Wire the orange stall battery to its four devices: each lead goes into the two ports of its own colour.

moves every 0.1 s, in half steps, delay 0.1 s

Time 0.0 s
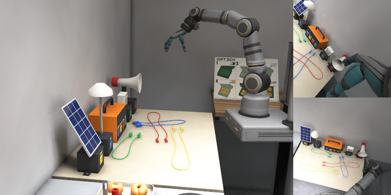C514 R539554718500600500400500495081t513490603i518589604m503590605e619520667

hold
B501503499
B503512496
R498500498 B506525491
B509537486
B511547482
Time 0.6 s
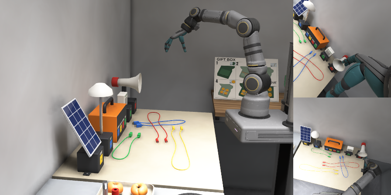C514 R539554714500600500400500496081t513490603i518589604m503590605e619520663

B514555479
B515562477
B517565476
B517566476
B516564476
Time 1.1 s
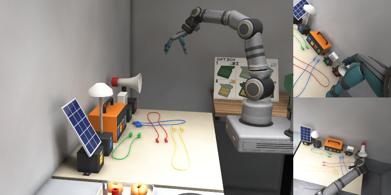C514 R538554691500600500400500504081t513490603i518589604m503590605e613520637

B515560478
B513553480
B511544483
B508534487
B505522492
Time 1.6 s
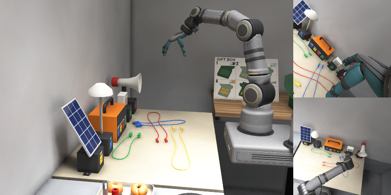C514 R534554671500600500401500511081t513490603i518589604m503590605e605520610

hold
hold
hold
Rm500499500 B500501500
Ri498500500m500487500
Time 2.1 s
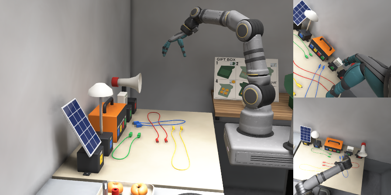C514 R534554669500600500401500512081t513490603i518589604m503590605e604520605

Ri497500500m500460488
Ri496500500m501453471
Ri497500500m502464460
Rm502484469
Ri499500500
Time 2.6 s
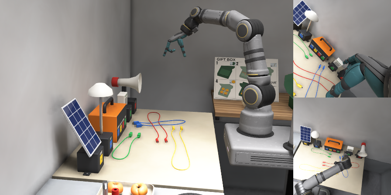C514 R534554668500600500401500512062t513490603i514589604m505539572e604520604

Rm500499494
hold
R491504498501498502500t500505501i500495501m500500499
R480512495499496504500t500509500i500490499
R462526492498490509500t500512495i500489495
R442542491497484513500t500513488i500488488
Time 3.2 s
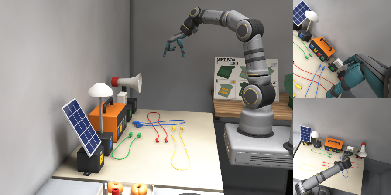C514 R533554668499600500401499511053t513494604i513583605m505537562e604520605

R426556489497480519500t500512487i500489488
R418564488496480522500t500511491i500490492
R416568488497482526500t501511496i501490497
R415568486495486526500t501510498i501490499
R417572486495490526500t501508500i500497500
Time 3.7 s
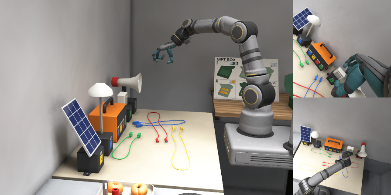C514 R517566665486599497401486498025t513513591i513565592m505537562e599522609

R420572483495492526500t500506498i501494498m500500499
R424576480493496527500t499496500i500498500m500500501
R428580479492502525500t500499500i501496500m500500501
R433586477492506523500t500501501i500498501
R441590475491510519500t501503500
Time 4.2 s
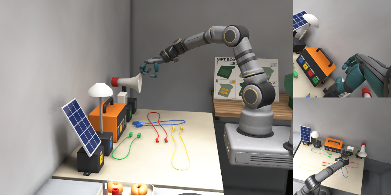C514 R499582661467594491406467494016t513518590i514557591m505537563e593527617

R453594472489514513500t501504500
R462596469488518508500t501509497i502490496m500500498
R471598462488518501500t500501500i500499500m500500499
R479598456486516496500t500504499i500496499
R490596449485514492500t500498501i499505502m500500501
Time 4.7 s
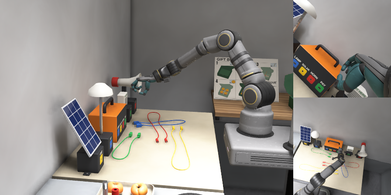C514 R489602655457590487410458507005t515526589i516551590m505537562e588533623

R499594444486512487500
R506590438485508483500
R511586435484504482500
R514580432484500480500t500499500
R517574429484498480500
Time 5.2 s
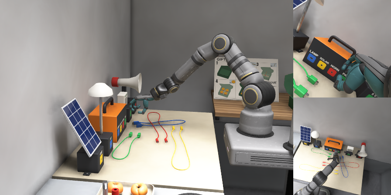C514 R488623642465592480407468518009t515524590i515555592m505537563e583537625

R517562435484496482500
R515546448488496487500
R509528466492498492500
R505512482
hold
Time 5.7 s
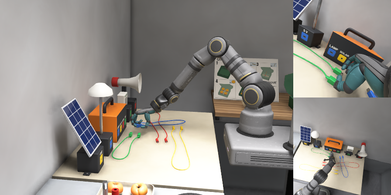C514 R492636629476593471404482519010t515523590i515555592m505537563e579540625

R500500500499500498500
hold
hold
R500500500
hold
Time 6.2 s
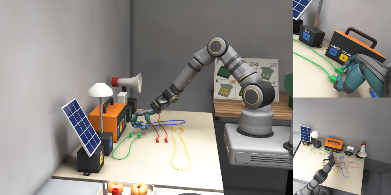C514 R492636628478593470403483519010t515523590i515555592m505537563e579540625

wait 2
R496508501504498501500
R494518502508496500500
R490532503512496499500
R488540503514496498500
R492542502
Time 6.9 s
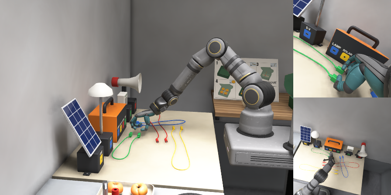C514 R492639629478594473403482517010t515523590i515555592m505537563e577542625

R494536502
R498534501502500499500t499499502
R496534501
R494530502t497496507
Rt496494509
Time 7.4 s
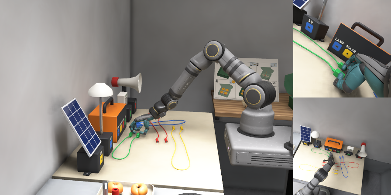C514 R491643629478595477403481515006t517527584i515555592m505537563e574545625

Rt495493510
Rt495492511
Rt494490512
hold
Rt493489512
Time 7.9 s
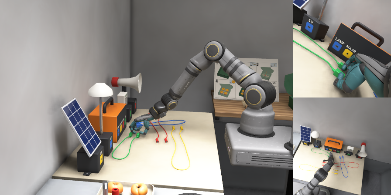C514 R491643629478595478403481515007t516527584i515555592m505537563e574545625

Rt492488512
Rt492487512
Rt492487512
Rt492486512
hold
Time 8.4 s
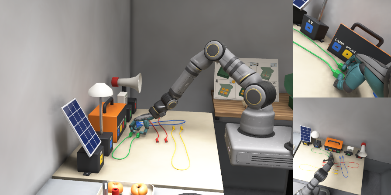C514 R491643629478595478403481515007t515526586i515555592m505537563e574545625

Rt491485511
Rt491484509i500501500
R497530503
R502514499t501500500i499504502
R502512499499500496500t502501499
R502510499496502495500t503502498i499504502
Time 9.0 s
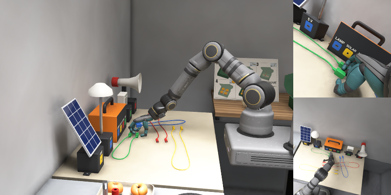C514 R490644629478595478403481515015t510518594i515554590m505537563e574545625

Rt503502498
Rt502503498
Ri498503502
Rt501502499i499503503
Ri499504503
R501510502
hold
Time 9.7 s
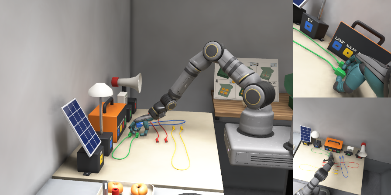C514 R491644629479595477403482516012t514522591i515556592m505537563e574545625

hold
Ri498503502
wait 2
R498508501t500505500i500496500
Ri501495500
R498508501i501495500
Ri501495500
Ri500495500
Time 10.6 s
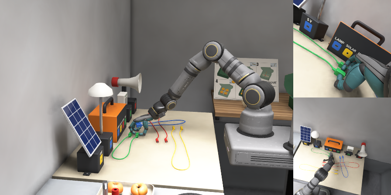C514 R490644629479595477403482516006t515526591i515554592m505537563e574545625

Rt500501500i500495500
Rt500498499i499500500
R500508500t500502498i500498499m500500499e502504508
R502502499t501508496i501495497m500500497e506500507
R506494498t501511495i501492496
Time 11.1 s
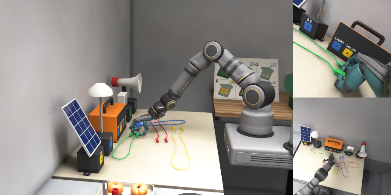C514 R491644629479595477403482516004t514526590i515549590m505537562e574545625

R512484492499496498500m500500497
R519476484499492498500m500500497
R529476471501480498500t501506498i501495499
R536484457501470496500t501505498i501496499m500500497
R540492443501460496500
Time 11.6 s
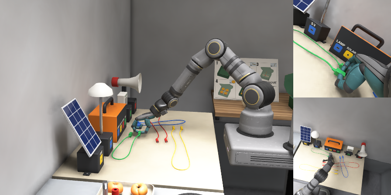C514 R494641627481595476402484512003t514528590i515548591m505537558e577542625

R540496437500458494500m500500497
R542500436500456494500
R542500436500456494500t501506497i501495497m500500498
R544500436500454494500t501505498i501496498m500501498
R542498436500454494500t501506498i501495498
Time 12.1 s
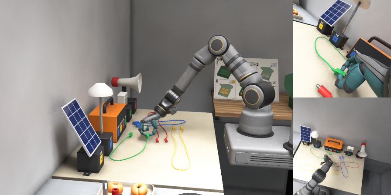C514 R503640614493596473403487481002t515528590i516548591m505537554e579538622

R542500434500454494500i500495498
R542500434500456494500
R542500434500456494500
R540500437500458494500
R535504447499464496500
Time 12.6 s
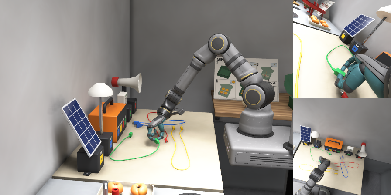C514 R513640599506596474414492450003t515528591i515548591m505538553e578536617

R528510459499472496500
R516518477499482498500
R507524488
R501522498
R500516500
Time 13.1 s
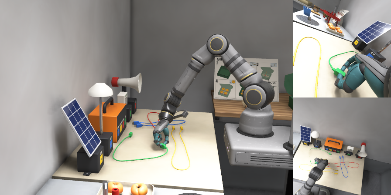C514 R519642591514596476425494434003t515528591i515548591m505538553e576537616

hold
R500504500
Rt500507497i501494497
Rt500508496i501493496
Rt501509496i502491496
Rt501510495i502490495
Rt501511495
Rt501512494i502489494
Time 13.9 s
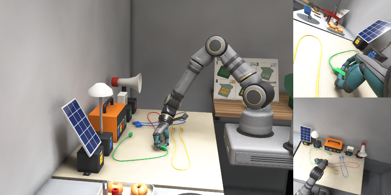C514 R519644591513596476425494434003t515528590i516548591m505538553e575538617

hold
R498500501
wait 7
R500500500t501511494
Rt500506498i501495498
R501502502t500499500i500500501
Ri500501500
Rt500498500i500502500
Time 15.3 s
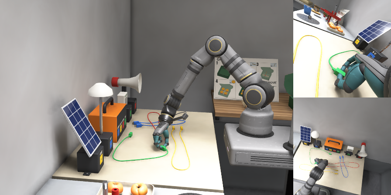C514 R519644591513596476425494434003t515527591i515548592m505538553e575538617

Rt500497500i500502499
Rt500496500i500503499
Rt500495500i499506500m500499504
Rt500498500m500498506
Rm500498506
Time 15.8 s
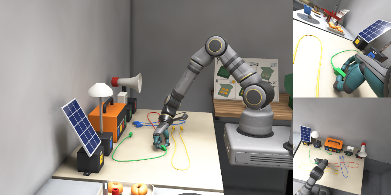C514 R519645591513596476425494434011t515522591i515554591m505537555e575538617

Rm500500505
Rm500501504
hold
hold
hold
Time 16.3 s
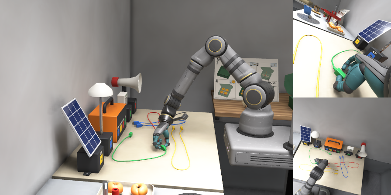C514 R519645591513596476425494434011t515522591i515556592m505537562e575538617

R500496500
R500488500
R499476502
R495464505500502500500
R488464518500510500500
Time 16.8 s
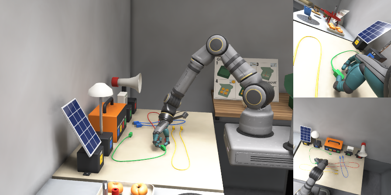C514 R519642591513596476425494434011t515522591i515556592m505537562e576537616

R480470533499522502500
R470482548499532504500
R462490558498538507500
R460494563498542509500
R458496566498544509500
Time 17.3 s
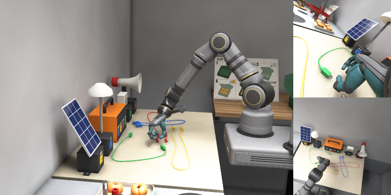C514 R513637599506596473414491449011t515522591i515556592m505537562e579535616

R458496566500544508500
R458496566500544506500
R458494566500544506500
R458496566500544506500
R458496564498544509500
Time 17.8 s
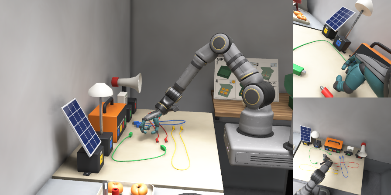C514 R503636614492596473403486480011t515522591i515556592m505537562e581536621

R458496564498544509500
R457496562500542508500
R454500559500540506500
R455502548499532504500
R460506534499522504500
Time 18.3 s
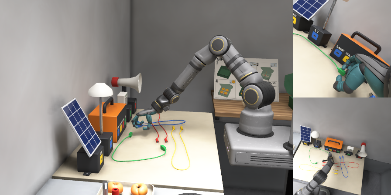C514 R493636627478595477403480511011t515522591i515556592m505537562e580539625

R470506519
hold
hold
hold
hold
hold
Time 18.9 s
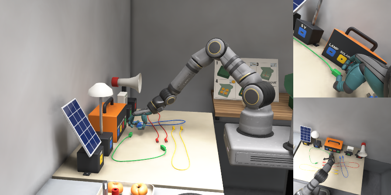C514 R488637630475594478404479518011t515522591i515556592m505537562e578542625

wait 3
R486504502500502500500
R473508501500504500500
R467516501
R469522502502504499500
R480528502
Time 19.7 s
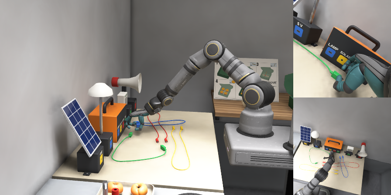C514 R484638630475594478404479519011t515522591i515556592m505537562e575544625

R490530501
R498526501500502500500
R501522502
R500514500
hold
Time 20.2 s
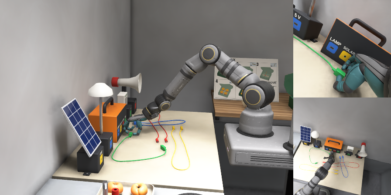C514 R482644630475595479404479521011t515522591i515556592m505537562e571548625

hold
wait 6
Rt500505500i501495500
hold
Ri500495500
Ri500495500
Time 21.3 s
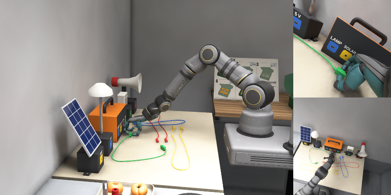C514 R482645630475595479404479521007t515525591i515553592m505537562e570549624

Ri500495500
Rt500497500i500499500
Rt500502498i501497498m500500499
Rt501507496i502493495m500500497
Rt501510495i502490494
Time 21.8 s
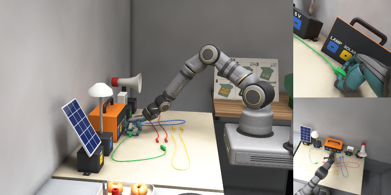C514 R482645630475595479404479521005t515526590i515549592m505537562e570549624

Ri501492495m500500497
Rt501511495i501490495m500500497
hold
Rm500500497
hold
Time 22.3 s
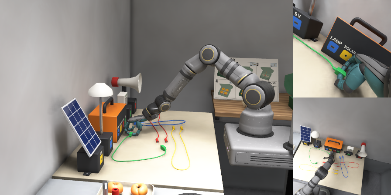C514 R482645630475595479404479521003t515527590i515548591m506537557e570549624

R500496500
R502490499m500500498
R509480495500496500500
R515472487499492498500
R524472473499484498500m500501499
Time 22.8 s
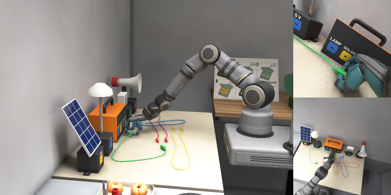C514 R483643630475595479404479520003t515527590i516548591m506537554e571548624

R530482452501474496500
R536490436500464494500
R537496425502456493500
R538498421502454493500
R538500419502454493500
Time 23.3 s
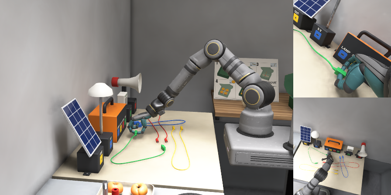C514 R489640620482595476402482501003t515527590i516548591m506538553e576543624

R538500419500454494500
R538500421500454492500
R538500421500454492500
R538500421502454491500
R538500419502454493500
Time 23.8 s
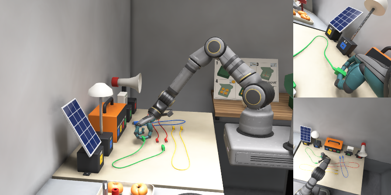C514 R498640602496596473407487467003t515527590i516548591m506538553e574540619

R538498419502454493500
R535502426500456494500
R530506438500464494500
R521514457499474496500
R512520476499486498500
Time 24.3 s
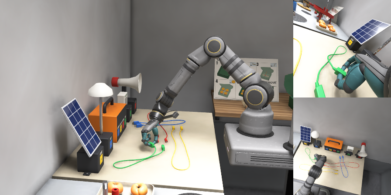C514 R507640586509597476422492438003t515527590i516548591m506538553e572539613

R504524491
R499520498
R498514501
hold
hold
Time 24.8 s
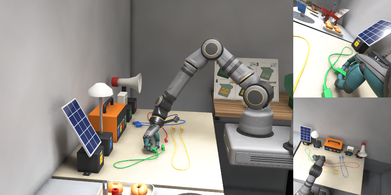C514 R508644582512596476426493433003t515527590i516548591m506538553e569542613

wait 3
Rt501506497i501495497
Rt500499500i500499500
Ri500501500
Rt500498500i500502500
Rt500498500i500503500
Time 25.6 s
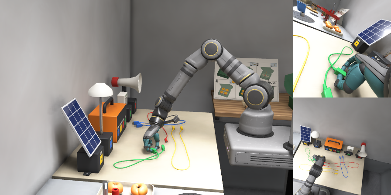C514 R508645583512596476426493433005t515526591i515548591m506538553e569542614

Rt500497500i500503500
Rt500497500i499505500m500500501
Rt500499500i499505500m500499504
Rm500500505
Rm500500505
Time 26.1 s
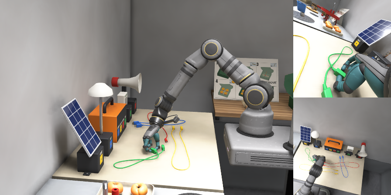C514 R508645583512596476426493433011t515522590i515554591m506538554e569542614

Rm500500505
hold
Rm500499503
hold
R500494500
R500486500
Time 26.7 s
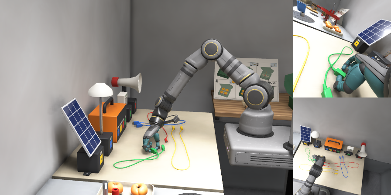C514 R508645583512596476426493433011t515523590i514555591m506536562e569542614

R500476500
R500466500
R500460506500502500500
R499460517502506501500
R497456540504520501500
